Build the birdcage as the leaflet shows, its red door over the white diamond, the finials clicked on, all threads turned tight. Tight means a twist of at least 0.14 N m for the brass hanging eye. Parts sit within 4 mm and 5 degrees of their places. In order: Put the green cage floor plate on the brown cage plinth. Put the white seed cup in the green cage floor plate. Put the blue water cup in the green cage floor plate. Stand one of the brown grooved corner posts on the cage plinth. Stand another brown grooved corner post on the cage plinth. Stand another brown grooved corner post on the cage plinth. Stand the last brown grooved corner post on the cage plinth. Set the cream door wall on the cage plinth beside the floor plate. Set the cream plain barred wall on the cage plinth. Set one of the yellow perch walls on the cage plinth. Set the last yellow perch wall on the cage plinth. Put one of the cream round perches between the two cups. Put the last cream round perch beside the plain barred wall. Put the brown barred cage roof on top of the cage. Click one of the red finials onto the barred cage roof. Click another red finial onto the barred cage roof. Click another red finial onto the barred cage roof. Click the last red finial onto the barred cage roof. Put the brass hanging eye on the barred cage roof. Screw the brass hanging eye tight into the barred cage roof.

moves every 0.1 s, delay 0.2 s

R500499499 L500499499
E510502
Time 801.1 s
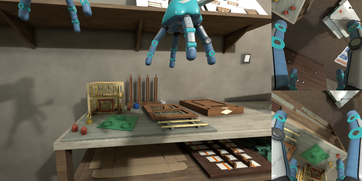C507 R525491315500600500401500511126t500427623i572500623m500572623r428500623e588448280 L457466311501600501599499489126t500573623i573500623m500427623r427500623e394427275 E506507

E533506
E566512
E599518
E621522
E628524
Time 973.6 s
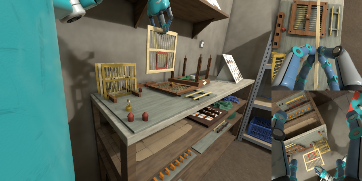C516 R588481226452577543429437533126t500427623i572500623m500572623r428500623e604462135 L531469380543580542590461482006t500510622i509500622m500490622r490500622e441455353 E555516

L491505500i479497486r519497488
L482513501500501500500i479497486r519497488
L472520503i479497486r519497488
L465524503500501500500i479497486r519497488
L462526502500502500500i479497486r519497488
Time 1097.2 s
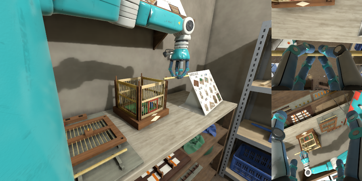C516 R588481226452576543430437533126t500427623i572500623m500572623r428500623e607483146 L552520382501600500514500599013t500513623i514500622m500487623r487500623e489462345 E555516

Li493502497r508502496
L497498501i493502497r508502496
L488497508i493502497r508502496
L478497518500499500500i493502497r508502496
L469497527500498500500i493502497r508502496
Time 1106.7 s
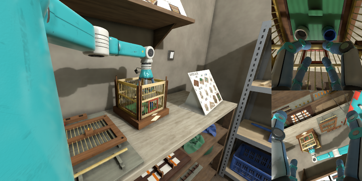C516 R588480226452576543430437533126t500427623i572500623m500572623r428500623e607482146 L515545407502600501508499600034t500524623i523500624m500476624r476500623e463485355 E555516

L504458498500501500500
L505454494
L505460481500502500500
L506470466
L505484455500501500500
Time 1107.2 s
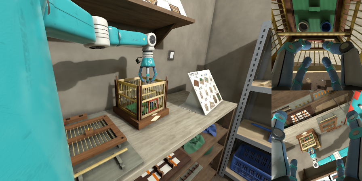C516 R588480226452576543430437533126t500427623i572500623m500572623r428500623e607482146 L518525403502600501510499600034t500524623i523500624m500476624r476500623e461476356 E555516

L504497450500501501500
L502506449
L499511450499501500500
L493517454499502500500
L488523457
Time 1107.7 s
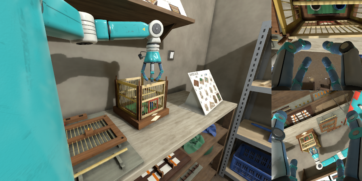C516 R588480226452576543430437533126t500427623i572500623m500572623r428500623e607482146 L520524377502600502512498599034t500524623i523500624m500476624r476500623e449474356 E555516

L483529462499501500500
L480533467499501500500
L478535471499502500500
L477536472
L477535472i501500500
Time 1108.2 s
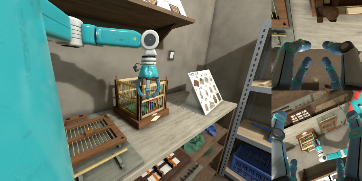C516 R588480226452576543430437533126t500427623i572500623m500572623r428500623e607482146 L512539359502600501514499599034t500524623i523500624m500476624r476500623e440477355 E555516

L477535472500501500500
L477536473500501501500
L477536473499501501500
L478535473
L478532475500501500500
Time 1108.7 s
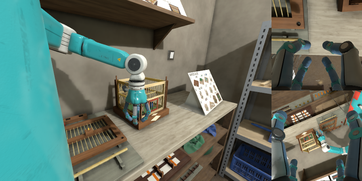C516 R588480226452576543430437533126t500427623i572500623m500572623r428500623e607482146 L499559344501600500516499599034t500524623i524500624m500476624r476500623e432481354 E555516

L482526479
L487519484500501500500
L493510491
hold
hold
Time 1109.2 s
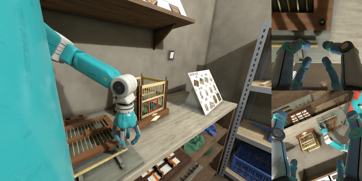C516 R588480226452576543430437533126t500427623i572500623m500572623r428500623e607482146 L490574333501600500518500598034t500524623i524500624m500476624r476500623e428488352 E555516

L500499500
B499500500
B491500500
B476500500
B462500501
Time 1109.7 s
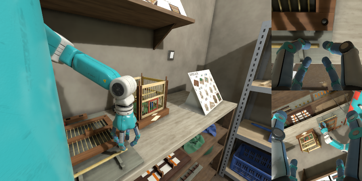C516 R588481226452576543430437533126t500427623i572500623m500572623r428500623e607482145 L490575332500600500518500598034t500524623i524500624m500476624r476500623e427489351 E555516

B455499503
B455499502
B463499502
B477499502
hold
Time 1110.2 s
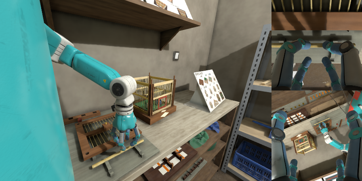C515 R588480226452577543430437533126t500427623i572500623m500572623r428500623e610482147 L490574333501600500518500598034t500524623i524500624m500476624r476500623e430489353 E555516

hold
hold
hold
hold
hold
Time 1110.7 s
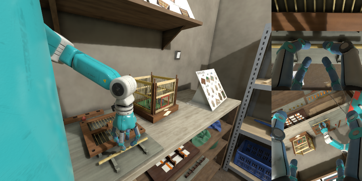C516 R588480226452576543430437533126t500427623i572500623m500572623r428500623e607482146 L490574333501600500518500598034t500524623i524500624m500476624r476500623e427489352 E555516

hold
hold
hold
L501505500 B500500500
L502513501
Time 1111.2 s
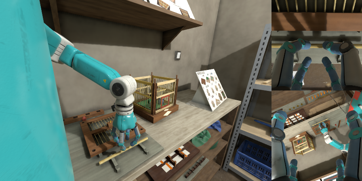C516 R588480226452576543430437533126t500427623i572500623m500572623r428500623e608482146 L490574333501600500518500598034t500524623i524500624m500476624r476500623e428489352 E555516

L501515501
L500514500
L500508500
hold
hold
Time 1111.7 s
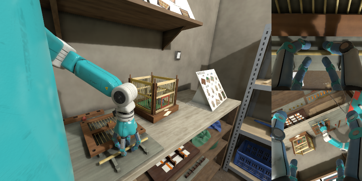C516 R588480226452576543430437533126t500427623i572500623m500572623r428500623e607482146 L491581333500600500518500598034t500524623i524500624m500476624r476500623e429494351 E555516

hold
Lt500495500i494500500m500506500r505500500
hold
Lt500495500i494500500m500506500r505500500
Lt500495500i494500499m500506499r506500500
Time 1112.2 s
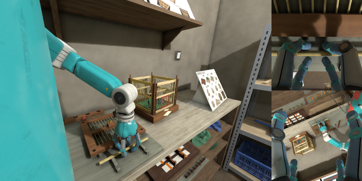C516 R588480226452576543430437533126t500427623i572500623m500572623r428500623e607482146 L491581333501600500518500598027t500520623i521500624m500479624r479500623e429494351 E555516

Lt500495500i494500500m500506500r506500500
Lt500495500i494500500m500506500r506500500
Lt500495500i495500500m500505500r506500500
Lt500499500i497500499m500503499r503500499
Lt500496498i492500496m500508496r508500496
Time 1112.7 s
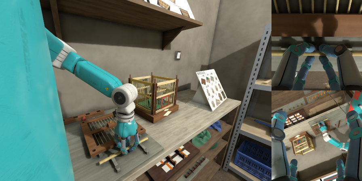C516 R588480226452576543430437533126t500427623i572500623m500572623r428500623e607482146 L491581333501600500518500598015t500514624i515500624m500485624r485500624e429494351 E555516

Lt500495496i490500494m500510494r510500494
L499494499i491500495m500509495r508500495
L499485499t500495497r507500496
L502477503
L507473508
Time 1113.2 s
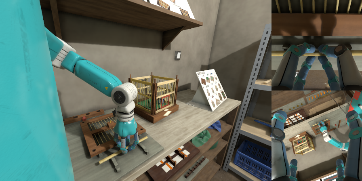C516 R588480226452576543430437533126t500427623i572500623m500572623r428500623e607482146 L491579333500600500518500598013t500514622i513500623m500487623r487500622e428492352 E555516

L511469514
L515463518
L516458521499501500500
L516456522
L517456521
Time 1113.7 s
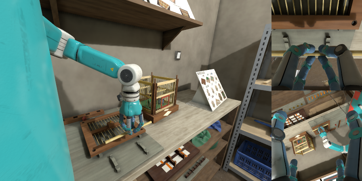C516 R588480226452576543430437533126t500427623i572500623m500572623r428500623e607482146 L497561341501600500518500598013t500514622i513500623m500487623r487500622e429483353 E555516

L517456521
L516457523
L514458525
L511460528
L508463533e508486501
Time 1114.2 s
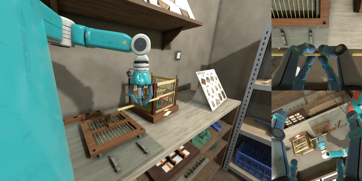C516 R588480226452576543430437533126t500427623i572500623m500572623r428500623e607482146 L506539352501600499519501598013t500514622i513500623m500487623r487500622e433476354 E555516

L504466537e508488501
L500469541501500500500
L495474543i492501496m501508496r506501498
L489480544501499499500
L481487542500498500500
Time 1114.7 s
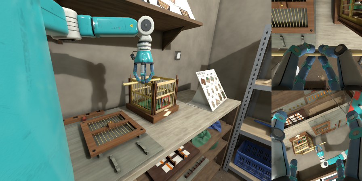C516 R588481226452576543430437533126t500427623i572500623m500572623r428500623e607482146 L508520375501600499519501598013t500514622i513500623m500487623r487500623e438470355 E555516

L474495540500498500500
L474500534501498500500
L477502526501498500500
L485501516501498500500
L493500506
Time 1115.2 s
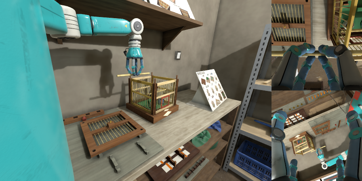C516 R588481226452576543430437533126t500427623i572500623m500572623r428500623e607482145 L497518394501600499515501599013t500514622i513500623m500487623r487500623e437470354 E555516

hold
hold
hold
Li492501496m501508496r507501496
B501500500
B508500500
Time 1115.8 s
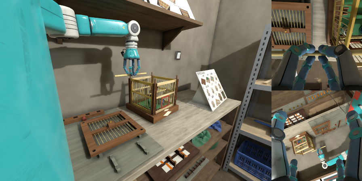C516 R588481226452576543430437533126t500427623i572500623m500572623r428500623e607482146 L494518397501600500514500599013t500514622i513500623m500487623r487500623e435470354 E555516

Li492501496m501508496r506501497 B521500500
B534500500
B545500500
B553500500
B557500500
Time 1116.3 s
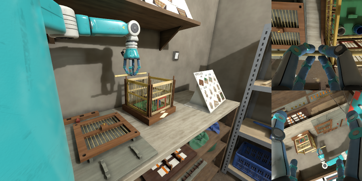C516 R588480226452577543430437533126t500427623i572500623m500572623r428500623e606482144 L494518397501600500514500599013t500514622i513500623m500487623r487500623e434470353 E555516

B556500501
B550500501
B541500501
B528500501
B514500501
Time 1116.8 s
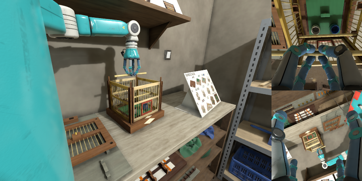C516 R588481226452576543430437533126t500427623i572500623m500572623r428500623e607482145 L494518396501600500514500599013t500514622i513500623m500487623r487500623e435470353 E555516

hold
hold
hold
Li491501496m501508496r506501498
hold
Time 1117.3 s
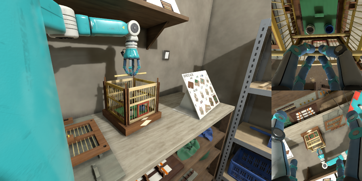C516 R588481226452576543430437533126t500427623i572500623m500572623r428500623e608482146 L494518396501600500514500599013t500514622i513500623m500487623r487500623e436470354 E555516

Li491501496m501508496r506501497
Li492501496m501508496r506501497
Li491501496m501508496r506501497
Li491501496m501508496r506501497
L498499501i491501496m501508496r506501497
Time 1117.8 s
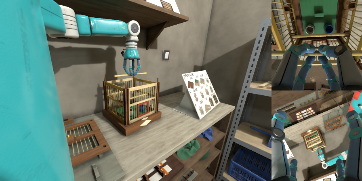C516 R588481226452576543430437533126t500427623i572500623m500572623r428500623e607482146 L494518396501600500514500599013t500514622i513500623m500487623r487500623e435470354 E555516

L490502508500499500500i491501496m501508496r506501497
L481506517500498500500i491501495m501508496r506501497
L475509525501498500500i491501495m501508496r506501497
L474511529501497500500i491501496m501508496r506501498
L485512526i492501496m501508496r506501497
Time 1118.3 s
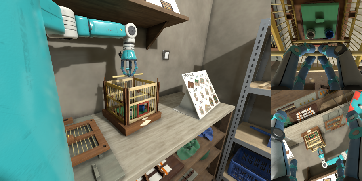C516 R588481226452576543430437533126t500427623i572500623m500572623r428500623e607482146 L488521403501600500512500599013t500513622i513500623m500487623r487500623e434470354 E555516

L498511520i492501496m501508496r506501497
L503506511501500500500i491501496m501508496r506501497
Li491501496m501508496r506501497
L499499500i491501496m501508496r506501497
Li491501496m501508496r506501498
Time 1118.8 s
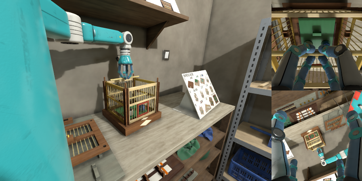C516 R588481226452576543430437533126t500427623i572500623m500572623r428500623e607482145 L484526412501600501510499600013t500513622i513500623m500487623r487500623e439474355 E555516

Li491501496m501508496r506501498
Li491501496m501508496r506501498
Li491501496m501508496r506501497
L500498499i491501496m501508496r506501497
Li491501496m501508496r506501497
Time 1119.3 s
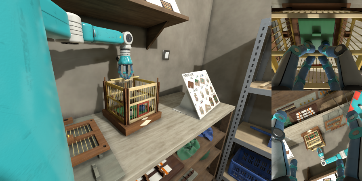C516 R588481226452576543430437533126t500427623i572500623m500572623r428500623e607482146 L485526413501600501510499600013t500513622i513500623m500487623r487500623e439474355 E555516

L501498500i491501496m501508496r506501497
Li491501495m501508496r506502497
L499499500i491501495m501508496r506502497
Li491502495m501508496r506502497
L499500499i492501496m501508496r506502497
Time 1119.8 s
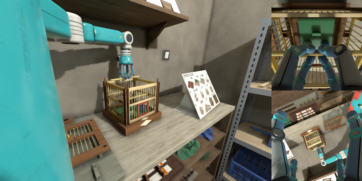C516 R588481226452576543430437533126t500427623i572500623m500572623r428500623e607482146 L485526413501600501510499600013t500513622i513500623m500487623r487500623e440474355 E555516

L499504499i492502496m501508496r506502497
L498506499500501500500i492502496m501508496r506502497
L499507499i492502496m501508496r506502497
L499508499i492502496m501508496r506502497
L499508499i492502496m501508496r506502497
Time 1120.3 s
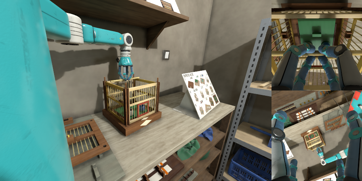C516 R588481226452576543430437533126t500427623i572500623m500572623r428500623e607482146 L485528413501600501511499599013t500513622i513500623m500487623r487500623e439475355 E555516

L500507500i492502496m501508496r506502497
L500507500i492502496m501508496r506502497
L499508500i492502496m501508496r506502497
L499508499i492502496m501508496r506502497
L500508499i492502496m501508496r506502497
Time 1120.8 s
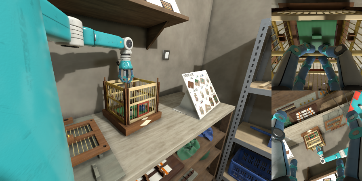C516 R588481226452576543430437533126t500427623i572500623m500572623r428500623e607482146 L485534413500600501511499599013t500513622i513500623m500487623r487500623e439477355 E555516

L500507499i492502496m501508496r506502497
L500507500i492502496m501508496r506502498
L500508500i492502496m501508496r506502498
L500508500i492502496m501508496r506502497
L499507500i492502496m501508496r506502497
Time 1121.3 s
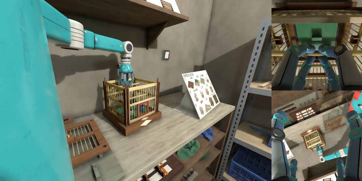C516 R588481226452576543430437533126t500427623i572500623m500572623r428500623e607482146 L485539413501600501511499599013t500513622i513500623m500487623r487500623e440479355 E555516

L499507499i492502496m501508496r506502497
L499508499i492502496m501508496r506502497
L500508500i492502496m501508496r506502497
L500507500i492502496m501508496r506502497
L499507499i492502496m501508496r506502497
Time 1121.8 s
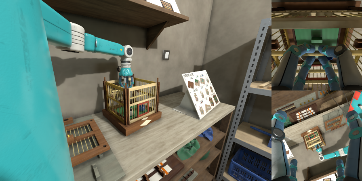C516 R588481226452576543430437533126t500427623i572500623m500572623r428500623e607482146 L485543413501600501511499599013t500513622i513500623m500487623r487500623e440481355 E555516

L499507499i492502496m501508496r506502497
L499509500i492502496m501508496r506502497
L499511500i492502496m501508496r506502497
L500510499i492502496m501508496r506502497
Li492502496m501508496r506502498
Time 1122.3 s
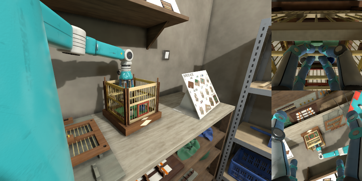C516 R588481226452576543430437533126t500427623i572500623m500572623r428500623e607482146 L485549413501600501511499599013t500513622i513500623m500487623r487500623e441484355 E555516

Li492502496m502508496r506502498
L499499500i492502496m502508496r506502498
Li492502496m502508496r506502497
Li492502496m502508496r506502497
Lt500498499i495501498m501505498r503501498
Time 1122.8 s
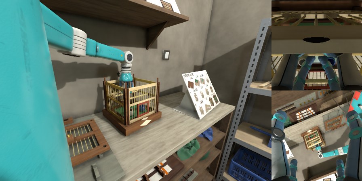C516 R588481226452576543430437533126t500427623i572500623m500572623r428500623e607482146 L485550413501600501511499599013t500513622i513500623m500487623r487500623e441485355 E555516

Lt500499500i499500500m500501500r501500500
Lt500501500i501500500m500499500r499500500
Lt500503500i503500500m500497500r497500500
Lt500504500i504500500m500496500r496500500
Lt500508500i508500500m500492500r491500500
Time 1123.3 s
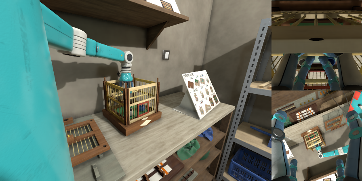C516 R588481226452576543430437533126t500427623i572500623m500572623r428500623e607482146 L485550413501600501511499599016t500515622i515500623m500485623r485500623e441485355 E555516

Lt500512501i513500500m500487500r487500500
Lt500509501i510500500m500490500r490500500
Lt500505500
hold
hold
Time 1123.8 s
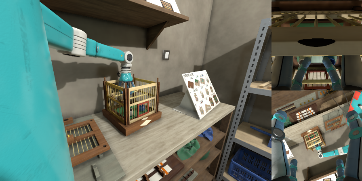C516 R588481226452576543430437533126t500427623i572500623m500572623r428500623e607482146 L485551413501600501511499599040t500527623i527500623m500473623r473500623e441485355 E555516

hold
hold
hold
hold
hold
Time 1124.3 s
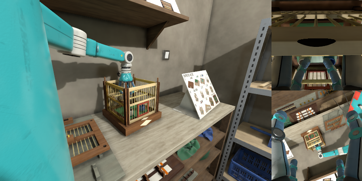C516 R588481226452576543430437533126t500427623i572500623m500572623r428500623e607482146 L485551413501600501511499599041t500527623i528500623m500472623r472500623e441485355 E555516

L499498499
hold
L499496500
L499491500
L499487499
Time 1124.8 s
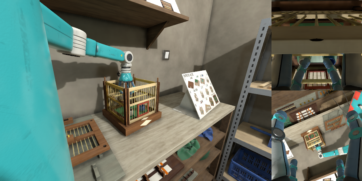C516 R588481226452576543430437533126t500427623i572500623m500572623r428500623e607482146 L485550413500600501511499599041t500527623i528500623m500472623r472500623e441484355 E555516

L500486499
L500484497500501500500
L501481491500505500500
L503476484500509500500
L506469479499512500500
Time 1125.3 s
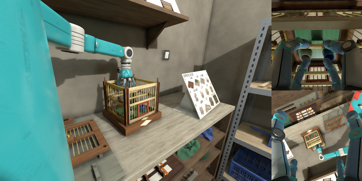C516 R588481226452576543430437533126t500427623i572500623m500572623r428500623e607482146 L485544412500600501512499599041t500527623i528500623m500472623r472500623e440482355 E555516

L510466477499513500500
L514468476500513500500
L516473478500512500500
L514479482500510500500
L510486488500507500500
